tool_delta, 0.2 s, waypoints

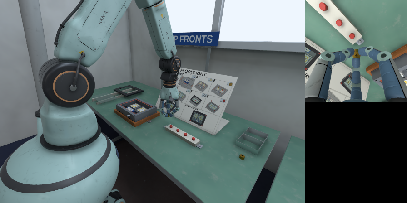R 79 364 650, 2 100 0, -86 1 52, 12, tips 0 -13 146, 13 7 146, -12 8 146. Base. Camera 450, 0 41 91, 100 1 0

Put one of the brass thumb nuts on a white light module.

R487555495499500468488t500515492i482489489m519489488
